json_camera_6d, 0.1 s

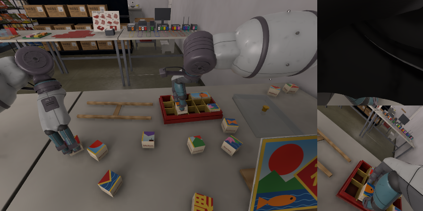R 92 -13 566, 10 82 56, -12 -55 83, 39, tips 22 28 153, 30 87 155, 5 88 154. L -304 119 447, 0 78 63, -60 -50 62, 53, tips 21 -22 153, 30 -94 155, 6 -95 155. Base. Camera 430, 0 -77 -63
{"right": {"position": [0.092, -0.013, 0.566], "rotation": [-0.988, 0.148, -0.047, -0.121, -0.546, 0.829], "gripper": 0.039, "thumb": [0.022, 0.028, 0.153], "index": [0.030, 0.087, 0.155], "middle": [0.005, 0.088, 0.154]}, "left": {"position": [-0.304, 0.119, 0.447], "rotation": [-0.797, 0.382, -0.468, -0.604, -0.501, 0.620], "gripper": 0.053, "thumb": [0.021, -0.022, 0.153], "index": [0.030, -0.094, 0.155], "middle": [0.006, -0.095, 0.155]}, "base": [0.000, 0.000, 0.000]}

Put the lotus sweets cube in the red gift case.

{"right": {"position": [0.096, -0.007, 0.568], "rotation": [-0.991, 0.111, -0.074, -0.125, -0.587, 0.800], "gripper": 0.024, "thumb": [0.024, 0.039, 0.151], "index": [0.030, 0.080, 0.154], "middle": [0.005, 0.085, 0.154]}, "left": {"position": [-0.304, 0.122, 0.450], "rotation": [-0.797, 0.382, -0.468, -0.604, -0.501, 0.619], "gripper": 0.053, "thumb": [0.021, -0.021, 0.153], "index": [0.030, -0.095, 0.155], "middle": [0.006, -0.095, 0.155]}, "base": [0.000, 0.000, 0.000]}
